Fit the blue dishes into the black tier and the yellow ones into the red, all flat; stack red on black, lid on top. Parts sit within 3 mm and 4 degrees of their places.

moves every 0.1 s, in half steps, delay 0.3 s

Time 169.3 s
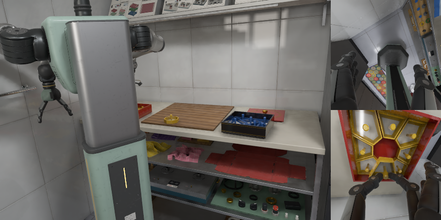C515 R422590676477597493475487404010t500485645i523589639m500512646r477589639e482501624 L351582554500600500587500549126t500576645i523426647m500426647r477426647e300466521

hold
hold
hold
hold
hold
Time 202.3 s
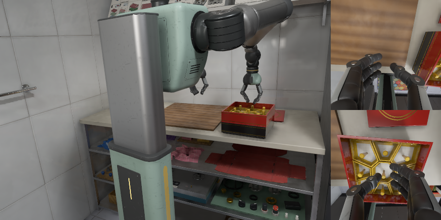C515 R609582574501600500592499460019t500481645i523517647m500518647r477518647e608477502 L542574609500600500588500452019t500519645i523482646m500482646r477482647e475475604

R499496496 B523522565
B521519557
B517515547
B512510534
B507506518
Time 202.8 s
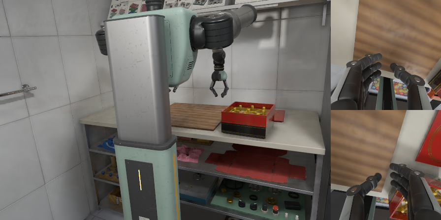C515 R572581623501600500599499487019t500481645i523517647m500518647r477518647e591476558 L498574639501600500598499478019t500519645i523482646m500482646r477482647e432475615

hold
hold
hold
hold
hold
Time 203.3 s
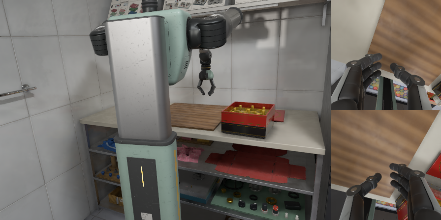C515 R563581633501600500600499493019t500481645i523517647m500518647r477518647e585476569 L488574643501600500599500484019t500519645i523482646m500482646r477482647e423475616

hold
hold
hold
R522498491500506500500t500499500i500501499m500501499r500501499
R547498487501512498500t500495500i500505499m500504499r500504499
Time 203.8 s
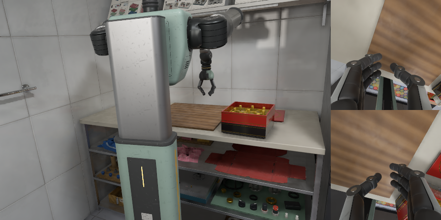C515 R562581633501600500600499493019t500481645i523517647m500518647r477518647e585476569 L487574643500600500599500484019t500519645i523482646m500482646r477482647e423475616

R579498482501520498500t500492500i500508500m500508500r500508500
R602498477501526498500t500490500i500510500m500510500r500511500e551518470
R616498474501530496500t500492500i500508500m500508500e555522465
R621500471501530496500m500505500r500505500
R621498471501530496500t500497500
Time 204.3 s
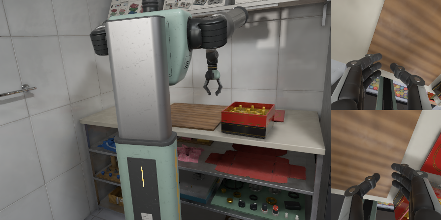C515 R575581630502600500598498482029t500476645i523523647m500523646r477523646e590476566 L487574643500600500599500484019t500519645i523482646m500482646r477482647e423475616

R623498472501532496500
R621498471502532494500e530522475
R618498473502530494500e524528481
R621502471501530496500
R615508471501530496500
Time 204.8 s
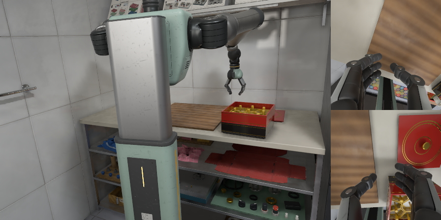C515 R609581624505600500589496454042t500469645i523529646m500529646r477529646e604480556 L488574643500600500599500484019t500519645i523482646m500482646r477482647e423475616

R598522476502528494500
R581538481502524494500
R560550486503518497500e490560516
R540560489503512499500
R523562489
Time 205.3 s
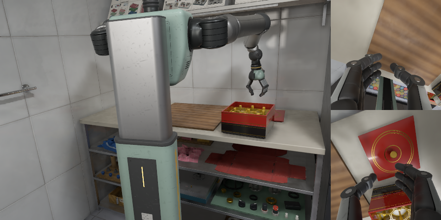C515 R641587617508600500571494430042t500469645i523529646m500529646r477529646e609489552 L488574643500600500599500484019t500519645i523482646m500482646r477482647e423475616

R510556495
R503548497
R497540497
R497520497501500498500
R497504497
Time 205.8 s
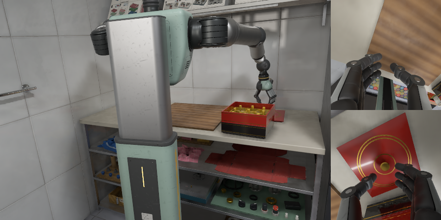C515 R648602616508600500567495426042t500469645i523529646m500529646r477529646e606501555 L488574643500600500599500484019t500519645i523482646m500482646r477482647e423475616

hold
hold
hold
hold
R495496496
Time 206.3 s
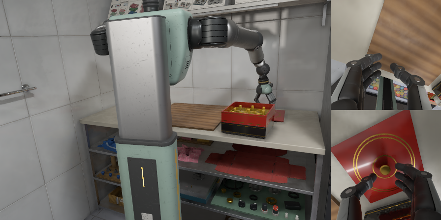C515 R649606616509600500567494426042t500469645i523529646m500529646r477529646e604505556 L488574643500600500599500484019t500519645i523482646m500482646r477482647e423475616

R493496495
R494496494
hold
hold
hold
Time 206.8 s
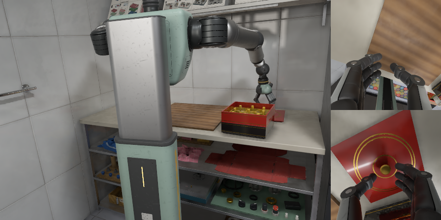C515 R648606616509600500567494426042t500469645i523529646m500529646r477529646e605505556 L488574643500600500599500484019t500519645i523482646m500482646r477482647e423475616

R497504497
R497514497
R497524497
R497528497t500502500i500499500m500499500r500499500
R495522496
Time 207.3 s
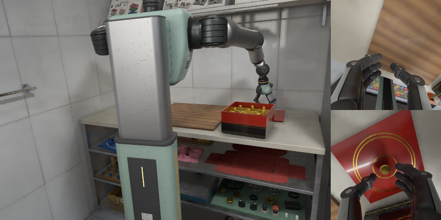C515 R648607616509600500567494426042t500469645i523529646m500529646r477529646e605505556 L488574643500600500599500484019t500519645i523482646m500482646r477482647e423475616

R496514494t500507499i500497500m500497500r500497500
R498504495t500502500m500498500r500498500
R495500496t500505499i500497500m500497500r500498500
Rt500499500i500499500m500499500
Rt500501500i500499500m500499500
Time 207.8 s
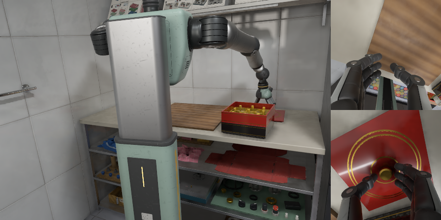C515 R648613616509600500567494426037t500473645i523528646m500527646r477527646e601511558 L488574643500600500599500484019t500519645i523482646m500482646r477482647e423475616

Rt500504500i500496500m500496500r500496500
hold
Ri500496500m500496500r500496500
Rt500504500i500496500m500496500r500496500
Ri500496500m500495500r500496500
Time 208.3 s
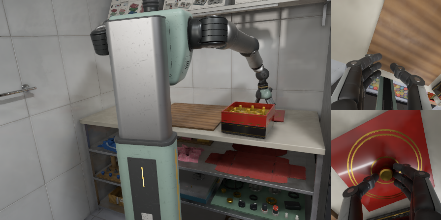C515 R648613616509600500567494426031t500475644i523524646m500524646r477524646e600512558 L488574643500600500599500484019t500519645i523482646m500482646r477482647e423475616

Rt500504500i500496500m500501500r500496500
Rt500499500i500496500m500501500r500496500
Rt500498500i500496500r500496500
Ri500496500r500496500
Ri500495500r500496500
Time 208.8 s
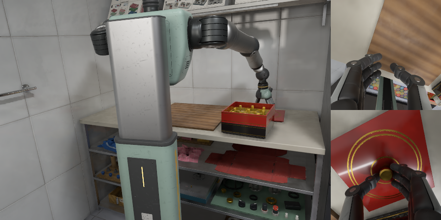C515 R648613616509600500567494426026t500479645i523518646m500523647r477518646e600512558 L488574643500600500599500484019t500519645i523482646m500482646r477482647e423475616

Ri500501500r500496500
Ri500501500r500496500
Rt500503499i500498499m500498499r500500499
Rt500507498i500495499m500495499r500499499
Rt500512496i500492498m500493498r500497498
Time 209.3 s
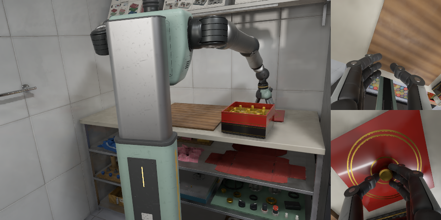C515 R648613616509600500567494426028t500477645i523516647m500523647r477512646e600512558 L488574643500600500599500484019t500519645i523482646m500482646r477482647e423475616

R496494494t500510497r500497499
R496482494r500497499
R498464495t500509497m500493498r500498500
R497444497t500510497i500493498m500492498r500498500
R498428495t500512496i500492497m500491498r500498500
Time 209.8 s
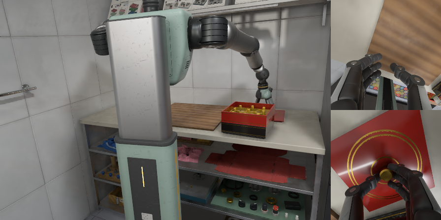C515 R648612616509600500567494426023t500480644i523514647m500521646r477509645e601511558 L488574643500600500599500484019t500519645i523482646m500482646r477482647e423475616

R497418497t500513495i500491496m500490497r500497499
R497412497r500498499
R497410497t500513495i500490496m500489497r500498499
R496412494i500490497
R486416491498502499500
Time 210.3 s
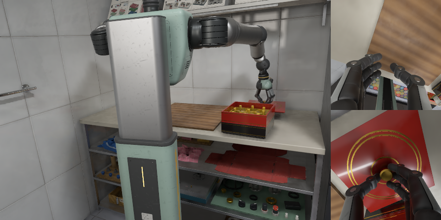C515 R648597616509600501567494426023t500481644i523513647m500521647r477507644e607500554 L488574643500600500599500484019t500519645i523482646m500482646r477482647e423475616

R476426483498504499500
R451452465499506502500
R427478448500506500500
R415492442500506500500
R410494442500506500500
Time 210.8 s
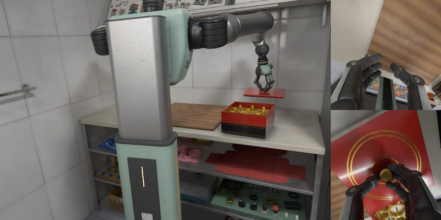C515 R643575612509600500565494424023t500481644i523513647m500521647r477505643e615483544 L488574643500600500599500484019t500519645i523482646m500482646r477482647e423475616

R410496442499506502500e517484459
R413496445499504502500e511484470
R426496452499504502500e508492477
R438498459499504502500e505498487
R454498468e503502492
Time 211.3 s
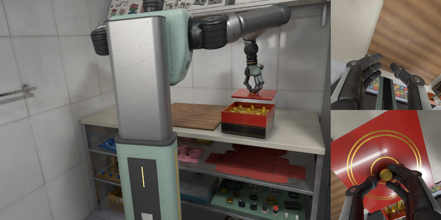C515 R620575596510600500561494421023t500481644i523513647m500521647r477505643e623479528 L488574643500600500599500484019t500519645i523482646m500482646r477482647e423475616

R470496478500502500500
R481496487
hold
hold
hold
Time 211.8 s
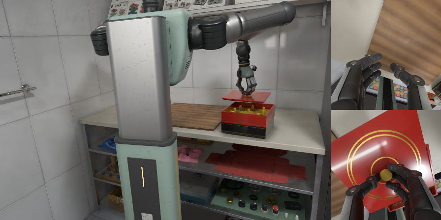C515 R610575589509600500559494420023t500481644i523513647m500521647r477505643e624479525 L488574643500600500599500484019t500519645i523482646m500482646r477482647e423475616

hold
hold
R498498499
hold
R498496499
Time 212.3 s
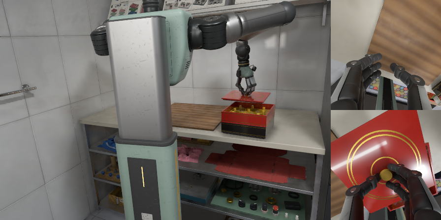C515 R609575589509600499559494420023t500481644i523513647m500521647r477505643e624479524 L488574643500600500599500484019t500519645i523482646m500482646r477482647e423475616

hold
hold
R495498485
R492500469498502499500
R487502453
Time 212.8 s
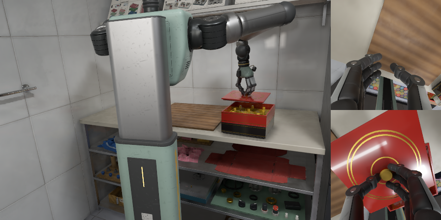C515 R610575589509600499559494420023t500481644i523513647m500521647r477505643e624479525 L488574643500600500599500484019t500519645i523482646m500482646r477482647e423475616

R484504443499502497500
R484506439
R483506436499504497500
R484506439
R486508446
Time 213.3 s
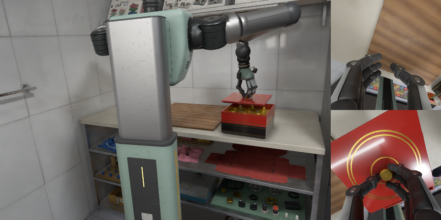C515 R607577579510599498558493419023t500481644i523513647m500521647r477505643e626481519 L488574643500600500599500484019t500519645i523482646m500482646r477482647e423475616

R488510455
R491512467498500499500
R493514483e499500504
R496516494
R496512499t500512496i500489495m500489496
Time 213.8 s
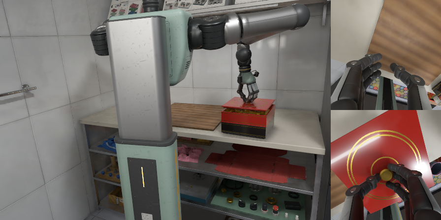C515 R604580564511599498557492418023t500481644i523513647m500521647r477505643e630485507 L488574643500600500599500484019t500519645i523482646m500482646r477482647e423475616

R497510497
R498504499
hold
hold
hold
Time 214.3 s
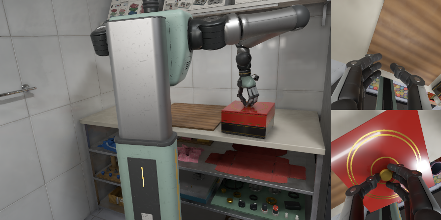C515 R604584563511599497557491418023t500480644i523513647m500521647r477505643e629485508 L488574643500600500599500484019t500519645i523482646m500482646r477482647e423475616

R498498499t500507498i500495498m500494498
Rt500499500i500499500m500499500
Ri500501500m500501500r500501500
Rt500499500
Ri500501500m500501500r500502500
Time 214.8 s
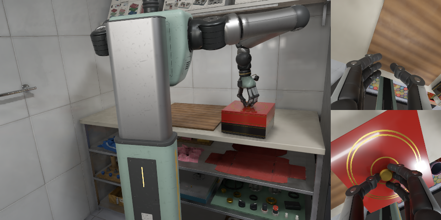C515 R604585563511599497557491418024t500480644i523513647m500521647r477505643e629485508 L488574643500600500599500484019t500519645i523482646m500482646r477482647e423475616

Rt500499500m500501500r500502500
Rt500495500i500505500m500505500r500506501
Rt500490500i500514499m500508500r500515502
Rt500489500i500517499m500509499r500519502
Rt500493500i500511500m500505500r500516502
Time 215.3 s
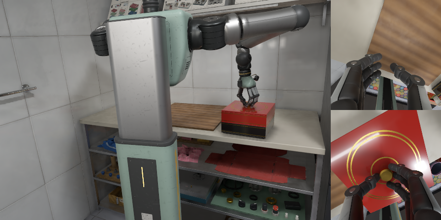C515 R604584563511599497557491418029t500477645i523516647m500524647r477508644e629485508 L488574643500600500599500484019t500519645i523482646m500482646r477482647e423475616

Rt500498500i500504500m500501500r500510501
Rm500499500
R496486499m500498500
R496464499
R491452514
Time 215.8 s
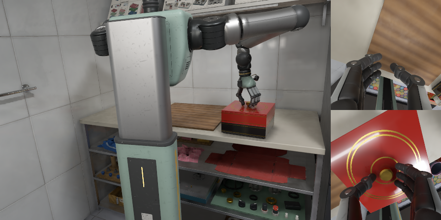C515 R604584563511599497557491418045t500468645i523530647m500531647r477528646e629485508 L488574643500600500599500484019t500519645i523482646m500482646r477482647e423475616

R481454542501498503500e490470541
R469466574501496504500e480456574
R458482598500496506500e468460599
R452494608502494507500e459478607
R450498614502494507500e456490603
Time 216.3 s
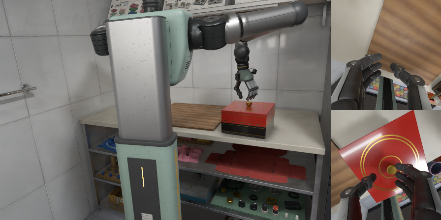C515 R601575570510599498558493419043t500469645i523530647m500530647r477529646e629481510 L488574643500600500599500484019t500519645i523482646m500482646r477482647e423475616

R452498610504494508500e453498596
R453498606504494508500e448502590
R460498588502494507500e452504574
R471498564502496505500
R485500535
